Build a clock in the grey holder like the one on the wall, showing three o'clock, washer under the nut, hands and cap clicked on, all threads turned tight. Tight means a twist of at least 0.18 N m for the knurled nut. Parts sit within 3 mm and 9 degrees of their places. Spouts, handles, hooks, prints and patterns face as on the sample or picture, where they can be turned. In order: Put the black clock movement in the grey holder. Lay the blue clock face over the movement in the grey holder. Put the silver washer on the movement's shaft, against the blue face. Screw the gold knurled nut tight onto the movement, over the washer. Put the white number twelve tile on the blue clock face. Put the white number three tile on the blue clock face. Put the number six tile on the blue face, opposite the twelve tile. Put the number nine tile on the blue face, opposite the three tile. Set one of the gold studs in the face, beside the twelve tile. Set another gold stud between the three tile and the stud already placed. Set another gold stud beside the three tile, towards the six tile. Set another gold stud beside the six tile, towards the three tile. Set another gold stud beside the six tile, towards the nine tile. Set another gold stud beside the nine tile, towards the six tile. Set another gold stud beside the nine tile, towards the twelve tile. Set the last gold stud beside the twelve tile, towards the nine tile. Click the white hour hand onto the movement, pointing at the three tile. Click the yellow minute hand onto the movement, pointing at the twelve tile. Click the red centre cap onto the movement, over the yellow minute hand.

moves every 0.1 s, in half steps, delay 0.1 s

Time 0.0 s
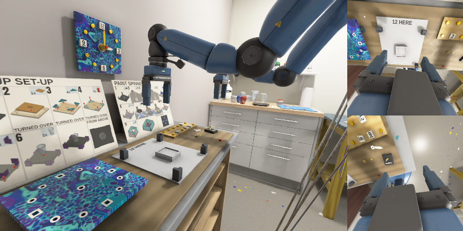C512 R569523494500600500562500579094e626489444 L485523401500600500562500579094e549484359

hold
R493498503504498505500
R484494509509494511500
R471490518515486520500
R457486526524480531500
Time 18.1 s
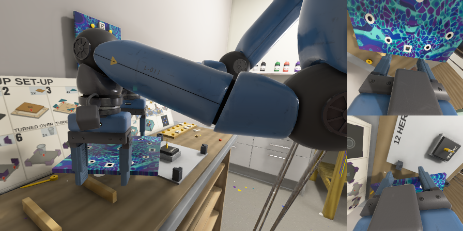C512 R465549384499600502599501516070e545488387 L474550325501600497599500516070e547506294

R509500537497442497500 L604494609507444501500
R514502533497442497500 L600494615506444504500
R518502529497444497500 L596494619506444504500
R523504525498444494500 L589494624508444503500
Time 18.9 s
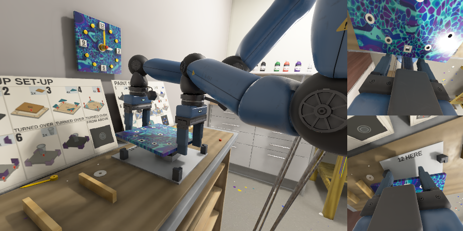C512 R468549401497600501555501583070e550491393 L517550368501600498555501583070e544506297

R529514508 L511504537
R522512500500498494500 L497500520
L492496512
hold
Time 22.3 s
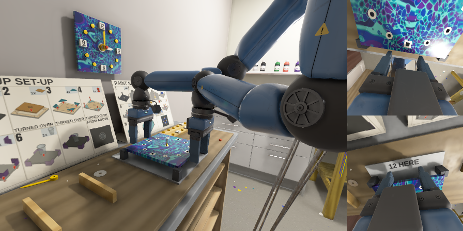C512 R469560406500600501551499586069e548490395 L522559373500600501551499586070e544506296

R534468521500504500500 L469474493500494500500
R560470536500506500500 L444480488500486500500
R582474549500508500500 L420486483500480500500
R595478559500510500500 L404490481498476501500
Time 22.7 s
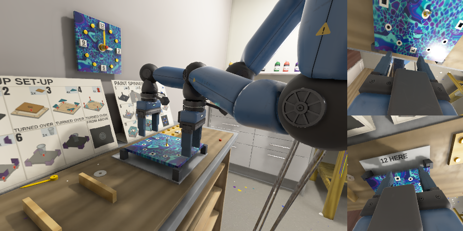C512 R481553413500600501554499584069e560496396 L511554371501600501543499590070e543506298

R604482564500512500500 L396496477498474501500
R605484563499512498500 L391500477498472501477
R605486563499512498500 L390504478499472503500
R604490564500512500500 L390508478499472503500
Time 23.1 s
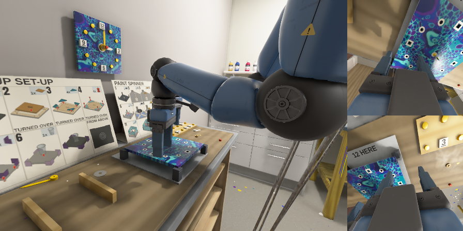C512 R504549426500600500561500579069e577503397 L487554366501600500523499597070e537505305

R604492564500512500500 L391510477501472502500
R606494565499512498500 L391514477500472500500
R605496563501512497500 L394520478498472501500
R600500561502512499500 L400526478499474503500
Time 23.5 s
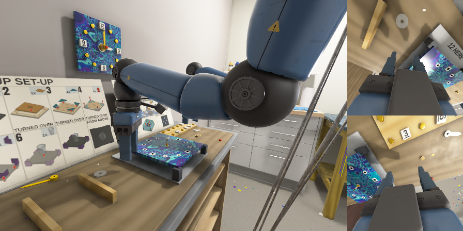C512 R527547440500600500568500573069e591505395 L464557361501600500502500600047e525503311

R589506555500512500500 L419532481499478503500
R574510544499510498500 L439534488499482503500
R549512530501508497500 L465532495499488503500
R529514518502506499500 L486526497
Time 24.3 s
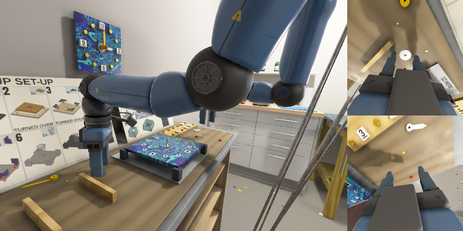C512 R544551451500600500574500567069e596506392 L449567358500600500488500599047e516499315

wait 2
L498512501
L498522501502500499460
L500516500502500499460
L500504500500500500460
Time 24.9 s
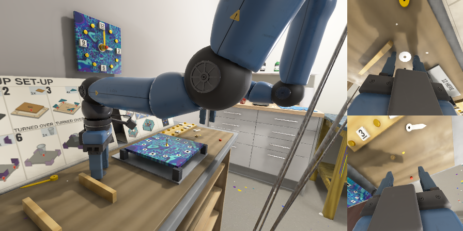C512 R544551451500600500574500567069e596506392 L449569358500600500488500599047e515499315

hold
L500500500500500500461
hold
hold
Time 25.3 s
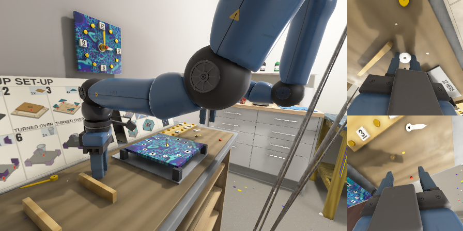C512 R544551451500600500574500567069e596506392 L449569358500600500488500599030e515499315

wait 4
L503486503500502500500
L512470508500504500500
L530456520500510500500
L550448532500518500500
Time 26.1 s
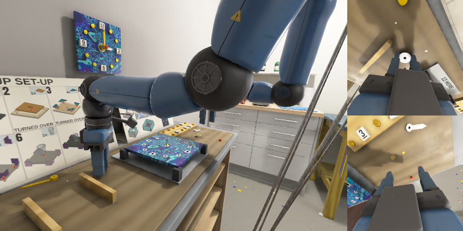C512 R544551451500600500574500567069e596506392 L451565360500600500490500600030e518500314

L568446546500522500500
L585448554500522500500
L591454560500522500500
L595460563499524498500
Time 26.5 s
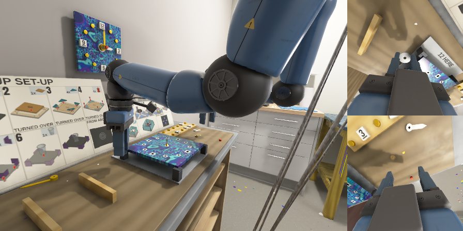C512 R544551451500600500574500567069e596506392 L467554370499600500507500600030e526502315

L595466565499524498500
L592474562499522498500
L581486556501520497500
L566496547502516499500
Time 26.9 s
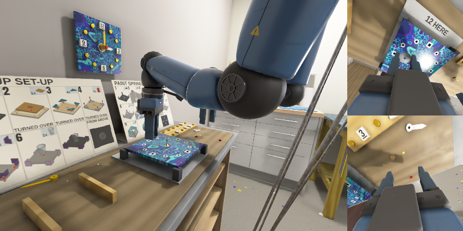C512 R544551451500600500574500567069e596506392 L488547384499600500524501597030e531502318

L542508528500510500500
L520516513500506500500
L507516506
L503510501
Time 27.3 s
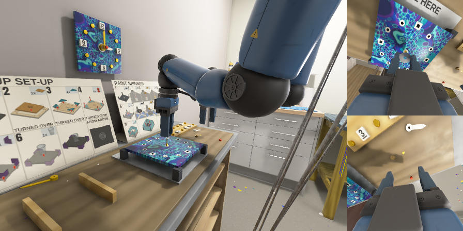C512 R544551451500600500574500567069e596506392 L496549389499600500531500595030e532502319

hold
hold
L500500500
hold
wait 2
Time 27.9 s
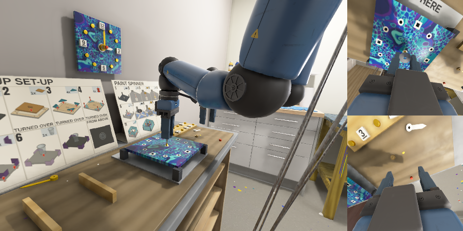C512 R544551451500600500574500567069e596506392 L496550389499600500531500595030e532502319

hold
hold
L499498498
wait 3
L500502500
L500504500
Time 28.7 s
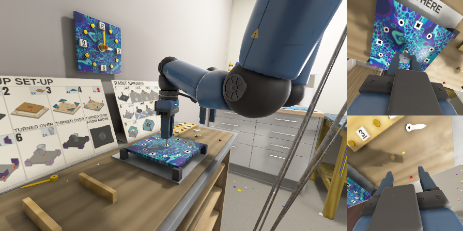C512 R544551451500600500574500567069e596506392 L496550389499600500531500595030e532502319

L499508498
L499516498
L500520500
L500520500
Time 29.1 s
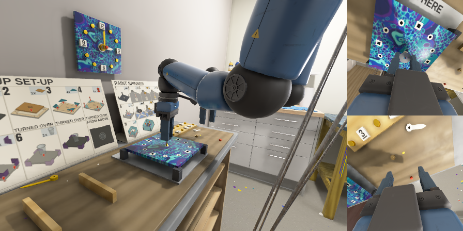C512 R544551451500600500574500567069e596506392 L495553389499600500531500595030e533502319

L500520500
L500520500
L500516500
L502516499
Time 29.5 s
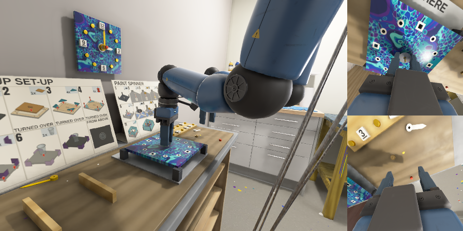C512 R544551451500600500574500567069e596506392 L495556389499600500531500595030e533502318

L502518499499500498500
L498508501
hold
hold
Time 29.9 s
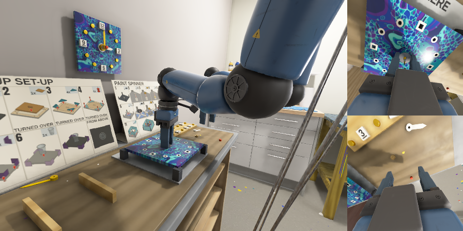C512 R544551451500600500574500567069e596506392 L495558389500600500531500595030e533502318

R502498499 L500500500500500500510
hold
hold
hold
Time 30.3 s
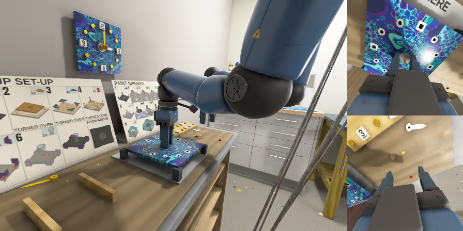C512 R544551451500600500574500567069e597506392 L495558389500600500531500595031e533502318

hold
hold
L500498500
L500484500
L499466498
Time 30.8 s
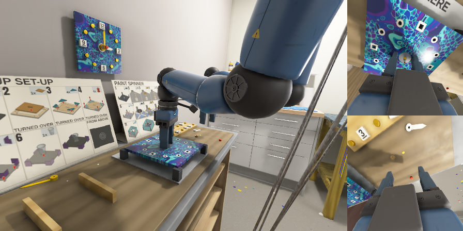C512 R544551451500600500574500567069e597506392 L495558389500600500531500595040e533502318

L495456493
L489456483500496500500
L475468459500488500500
L459486435500480500500
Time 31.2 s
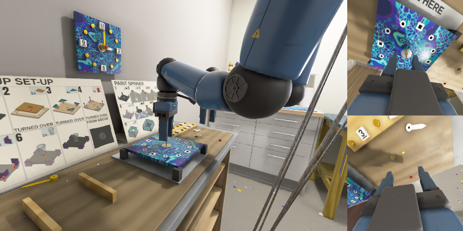C512 R544551451500600500574500567069e597506392 L493549386500600500529500596040e532503316

L447498416500474500500
L438502404500468500500
L435506397498464501500
L435508397498464501500
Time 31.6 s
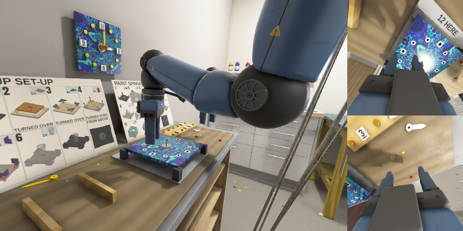C512 R544551451500600500574500567069e597506392 L481548367500600501508499600040e533504307

L433510400500466500500
L433512400498466501500
L433514398498464501500
L433514398498464501500
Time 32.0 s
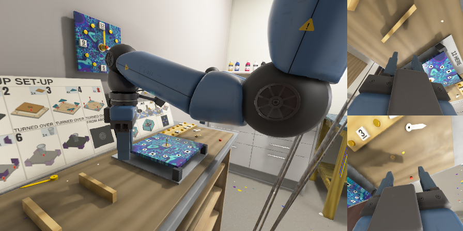C512 R544551451500600500574500567069e597506392 L466551345501600500481500598040e533505302

L433516398498464501500
L433518398498464501500
L433518400499464503500
L433518400499464503500
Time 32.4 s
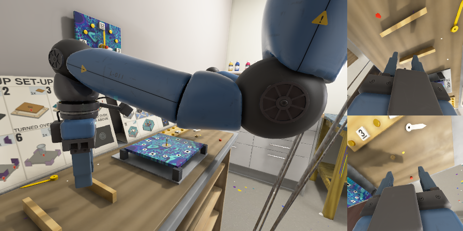C512 R544551451500600500574500567069e597506392 L452554322501600501455500589040e527504300

L433522400498466501500
L435524403498466501500
L443526417498470501500
L454526434498476501500
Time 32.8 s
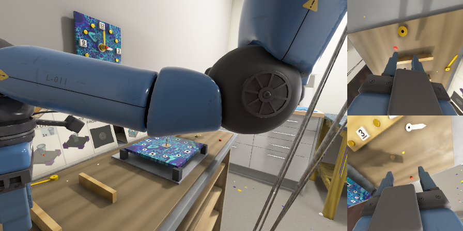C512 R544551451500600500574500567069e597506392 L438559301500600500433500574040e516501296

L473524459499486503500
L488522481
L496514495
L500504500500500500500
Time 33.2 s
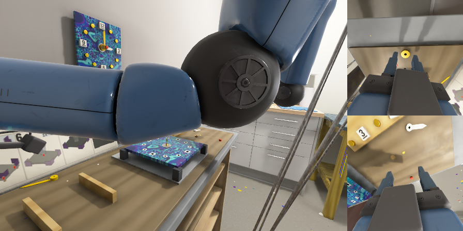C512 R544551451500600500574500567069e597506392 L433565293500600500427500568040e513500295

L500498500
hold
hold
L500500500
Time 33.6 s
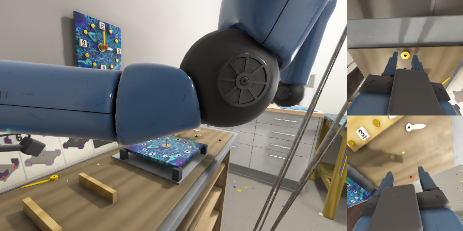C512 R544551451500600500574500567069e597506392 L433565293500600500427500568040e512500295

L500502500
L498508501
L498516501
L498518501
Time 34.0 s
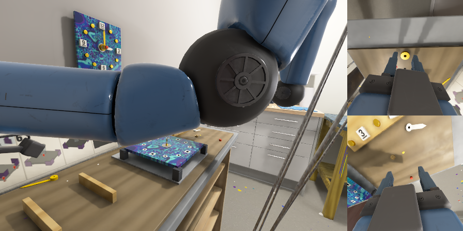C512 R544551451500600500574500567069e597506392 L432566293500600500427500568040e512500295

L500516500
L500510500
hold
hold
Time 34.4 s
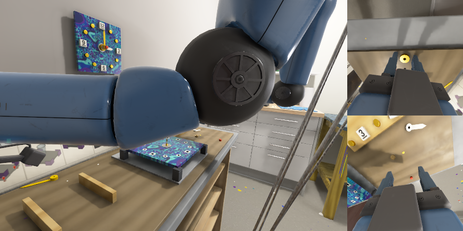C512 R544551451500600500574500567069e597506392 L432569293500600500427500568040e512500295

L500498500500500500460
hold
hold
hold
hold
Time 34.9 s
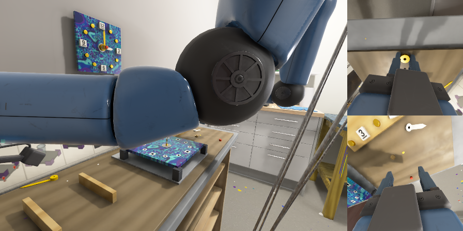C512 R544551451500600500574500567069e597506392 L432569293500600500427500568025e511500295

hold
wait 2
L505486507500498500500
L511472517500494500500
L526464537500486500500
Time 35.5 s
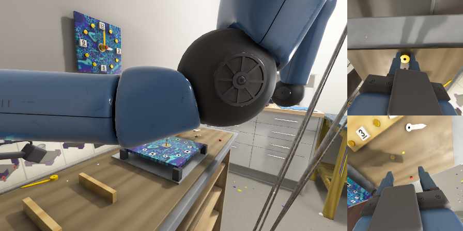C512 R544551451500600500574500567069e597506392 L433566295500600500426500567025e513500295

L541462559500480500500
L552462580500474500500
L562464594500472500500
L566468599500472500500
